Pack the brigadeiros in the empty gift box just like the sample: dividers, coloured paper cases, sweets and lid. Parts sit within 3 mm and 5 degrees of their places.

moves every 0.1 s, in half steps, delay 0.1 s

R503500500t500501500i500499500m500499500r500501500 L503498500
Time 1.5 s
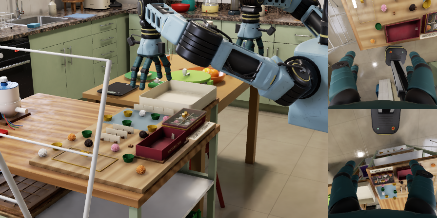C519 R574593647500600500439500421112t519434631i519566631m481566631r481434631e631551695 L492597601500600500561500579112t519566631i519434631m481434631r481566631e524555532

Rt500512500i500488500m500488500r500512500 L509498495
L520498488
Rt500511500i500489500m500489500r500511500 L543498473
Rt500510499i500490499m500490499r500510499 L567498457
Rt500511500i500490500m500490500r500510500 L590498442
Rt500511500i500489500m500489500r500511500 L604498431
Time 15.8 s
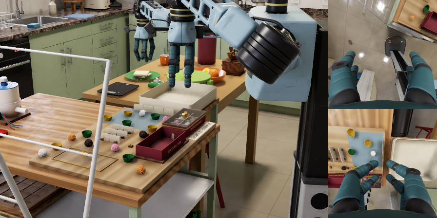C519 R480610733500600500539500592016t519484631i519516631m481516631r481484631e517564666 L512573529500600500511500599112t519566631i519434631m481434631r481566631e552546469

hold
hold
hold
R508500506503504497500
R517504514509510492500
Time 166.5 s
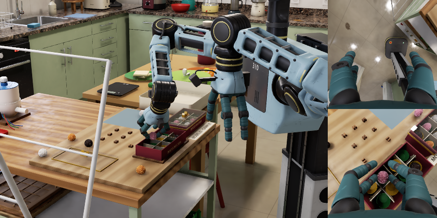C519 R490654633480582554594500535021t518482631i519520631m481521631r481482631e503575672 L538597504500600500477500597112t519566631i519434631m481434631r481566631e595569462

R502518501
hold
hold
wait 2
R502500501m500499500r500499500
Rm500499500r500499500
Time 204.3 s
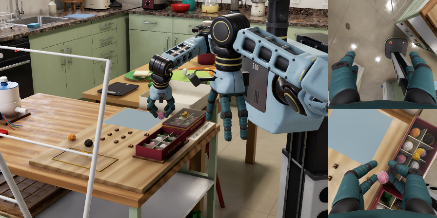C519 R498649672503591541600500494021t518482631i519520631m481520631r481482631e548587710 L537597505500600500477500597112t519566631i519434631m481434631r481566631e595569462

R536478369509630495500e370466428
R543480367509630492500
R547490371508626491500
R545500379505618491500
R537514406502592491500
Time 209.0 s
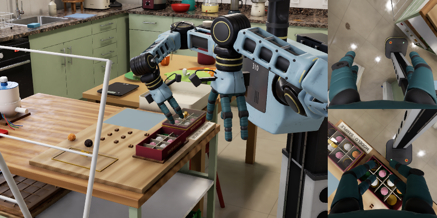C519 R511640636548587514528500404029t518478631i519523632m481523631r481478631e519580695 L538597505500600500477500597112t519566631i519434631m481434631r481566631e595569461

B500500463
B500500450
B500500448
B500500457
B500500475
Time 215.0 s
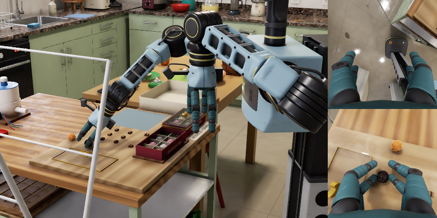C519 R431663639444582511520500598022t518482631i519520631m481521632r481480632e513582678 L524597516500600500494500600112t519566631i519434631m481434631r481566631e572569464

Rm500491497r500510497
Rm500490496r500511496
hold
hold
R503482503
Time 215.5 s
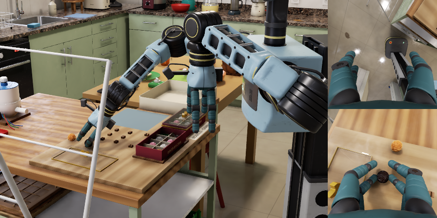C519 R431664639444582511520500598022t518482631i519520631m481521631r481482631e513582678 L524597516500600500494500600112t519566631i519434631m481434631r481566631e572569464

R508466499500498500500
R541450488500488500500
R583444472500478500500
R624446457500466500500
R650452448500458500500e550464565
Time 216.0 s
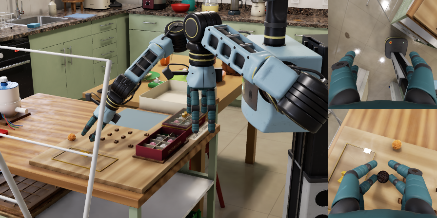C519 R438656636443582507513500599022t518482631i519520631m481521631r481482631e515578682 L523597516500600500494500600112t519566631i519434631m481434631r481566631e572569464

R663458441500454500500e551470561
R669464437500452497500e549476554
R668472439500452497500e544486544
R659480442500456497500e536502538
R629494454498464499500e525520526
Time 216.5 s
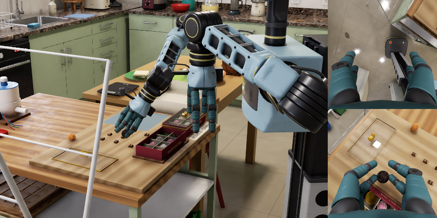C519 R469649624443582490482500598022t518482631i519520631m481521631r481482631e525573694 L524597516500600500494500600112t519566631i519434631m481434631r481566631e572569464

R592506467498474499500e514526517
R554510482
hold
hold
R506500499501498498500
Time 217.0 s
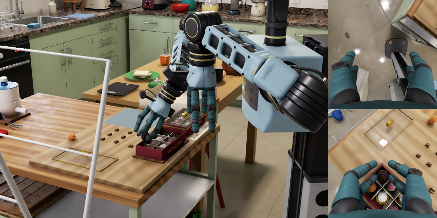C519 R484649619445582482469500595022t518482631i519520631m481521631r481482631e528576698 L524597516500600500494500600112t519566631i519434631m481434631r481566631e572569464

hold
hold
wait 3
R500506500
R501514498
R501528498
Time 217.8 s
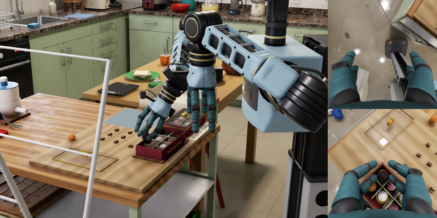C519 R484649618446582482468500595022t518482631i519520631m481521631r481482631e528576698 L524597516500600500494500600112t519566631i519434631m481434631r481566631e572569464

R501538498
R500538500
R502532501
hold
hold
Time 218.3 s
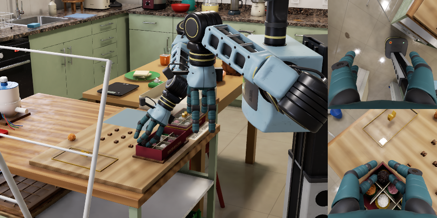C519 R484656618446582482468500595022t518482631i519520631m481521631r481482631e526579697 L524597516500600500494500600112t519566631i519434631m481434631r481566631e572569464

R503502500
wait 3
Rm500499500r500501500
Rm500499500r500499500
Rt500498500i500502500m500502500r500498500
Rt500496500i500503500m500503500r500498500
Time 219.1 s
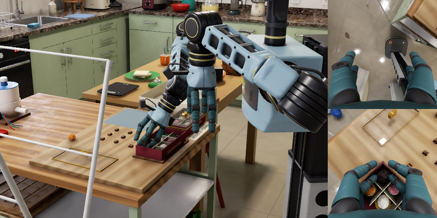C519 R484657618446582482468500595022t518482631i519520631m481522631r481481631e526580696 L524597516500600500494500600112t519566631i519434631m481434631r481566631e572569464

Rt500497500
Ri500502500m500502500
Rm500502500r500498500
R502500501
R502492501
R502478501m500503500r500498500
R488460508
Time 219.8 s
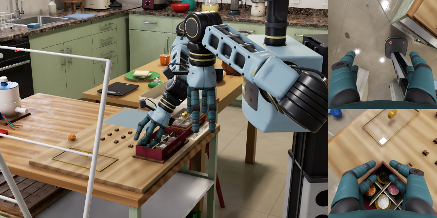C519 R484657618446582482468500595028t518479631i519523632m481523631r481479631e526580697 L524597516500600500494500600112t519566631i519434631m481434631r481566631e572569464

R462446521499504502500r500498500
R425448537500508500500t500499500m500501500r500499500e517470511
R390462554500512500500m500497500e511474506
R364476567500514500500e500484497
R351490574499516502500e489492488
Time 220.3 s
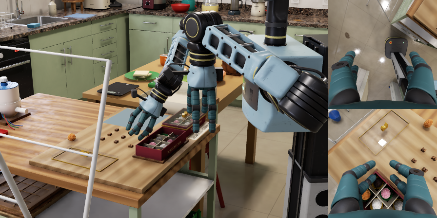C519 R474649623446582484471500596029t518478631i519523632m481525631r481477631e529575699 L524597516500600500494500600112t519566631i519434631m481434631r481566631e572569464

R345496577500518503500i500499500e475494474
R344498579500518503500
R342500577500518503500
R344500579500518503500
R347506575500518503500
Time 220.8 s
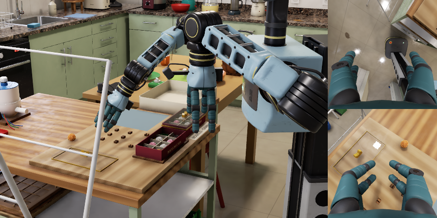C519 R444648637444582489482500598028t518478631i519522632m481522631r481477631e525574694 L524597516500600500494500600112t519566631i519434631m481434631r481566631e572569464

R355512572500516503500
R378522560500514503500
R412528544
R447526526500506503500
R476518514
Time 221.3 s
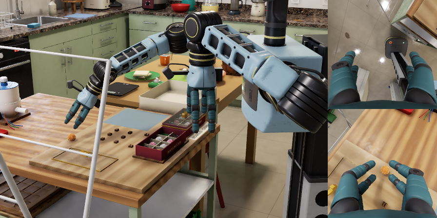C519 R417651650443582495492501600028t518478631i519522632m481522631r481477631e515581682 L523597516500600500494500600112t519566631i519434631m481434631r481566631e572569464

R492510506502502501500
R500504503
hold
hold
hold
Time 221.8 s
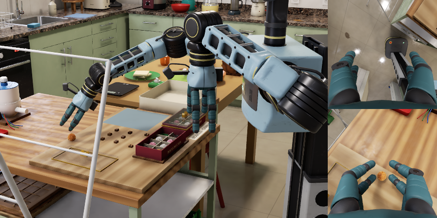C519 R413653652443582496493500600028t518478631i519522632m481522631r481477631e513583679 L524597516500600500494500600112t519566631i519434631m481434631r481566631e572569464

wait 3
R503508500t500497500i500503500m500503501r500498500
R503518497
R504536495m500503500r500498500
R504550495
R503552497
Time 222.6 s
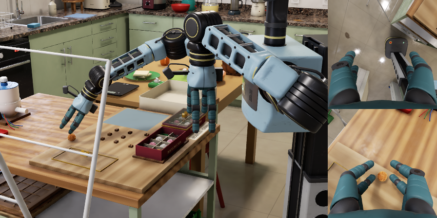C519 R413657652443582496493500600034t518475631i519525632m481525631r481475631e513585679 L524597516500600500494500600112t519566631i519434631m481434631r481566631e572569464

R503542500
hold
R504512501
hold
hold
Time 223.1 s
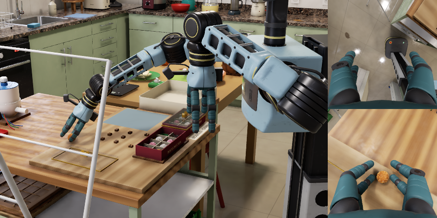C519 R413663651443582496493500600034t518475631i519525632m481525631r481475631e512589677 L524597516500600500494500600112t519566631i519434631m481434631r481566631e572569464

hold
Rt500507500i500495499m500494500r500507500
hold
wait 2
Rm500496500r500504499
R502498501m500494500r500506499
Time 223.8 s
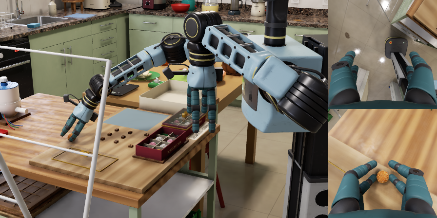C519 R413664651443582496493500600023t518481631i519521631m481522631r481480632e512589677 L524597516500600500494500600112t519566631i519434631m481434631r481566631e572569464

Rm500493499r500508498
Rm500491498r500509497
Rm500491497r500510497
Rm500490496r500511496
hold
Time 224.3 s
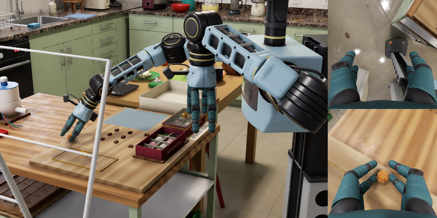C519 R413664651443582496493500600022t518482631i519520631m481521632r481481631e512589677 L524597516500600500494500600112t519566631i519434631m481434631r481566631e572569464

hold
R503482500
R511464499500504500500
R548450501500520500500
R595450501500538500500
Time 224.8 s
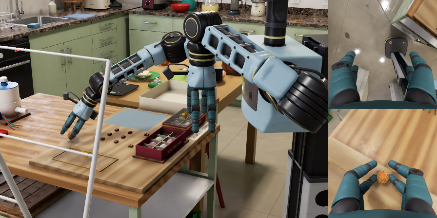C519 R414661651443582497495500600022t518482631i519520631m481521631r481481631e512588677 L523597516500600500494500600112t519566631i519434631m481434631r481566631e572569464

R640454504500558500500e547442572
R666462503500570500500
R679468503500578500500
R682472503500580500500
R684474504502580501500e525480526
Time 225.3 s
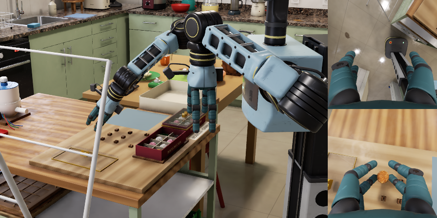C519 R442653652446582519534500594022t518482631i519520631m481521631r481481631e520577690 L524597516500600500494500600112t519566631i519434631m481434631r481566631e572569464

R685476505502582501500
R687476507503582500500
R687478507501582498500
R682482506503580497500e500500503
R671490507503576497500e495496496
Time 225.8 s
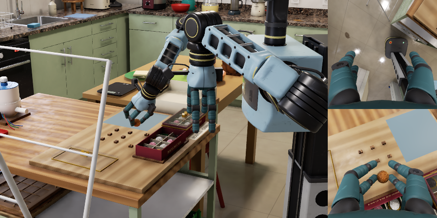C519 R478648653463582544578502563022t518482631i519520631m481521631r481482631e525575695 L524597516500600500494500600112t519566631i519434631m481434631r481566631e572569464

R638500505503560497500e492498491
R600510505503544497500
R559512504503526497500
hold
hold
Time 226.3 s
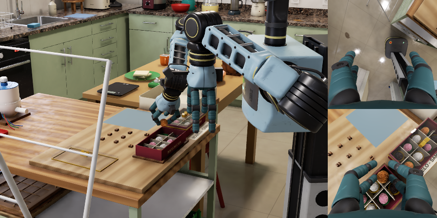C519 R500649654480582554594501534022t518482631i519520631m481521631r481481631e524576694 L524597516500600500494500600112t519566631i519434631m481434631r481566631e572569464

hold
hold
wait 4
R503506500
R504514498
R504528498
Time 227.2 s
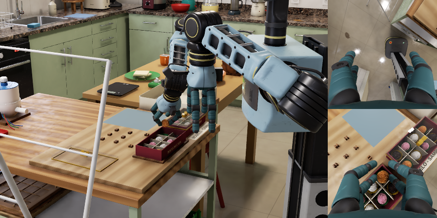C519 R501650654482582554595500532022t518482631i519520631m481521631r481481631e524576694 L524597516500600500494500600112t519566631i519434631m481434631r481566631e572569464

R503538500
R503538500
R503532500
hold
hold
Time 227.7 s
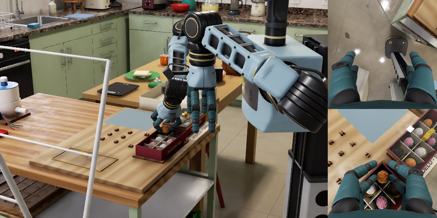C519 R501656654482582555595500532022t518482631i519520631m481521631r481481631e522579692 L524597516500600500494500600112t519566631i519434631m481434631r481566631e572569464

R502504501
hold
R502500501
hold
Rm500499500r500501500
Rr500501500
Rt500499500i500501500m500501500r500499500
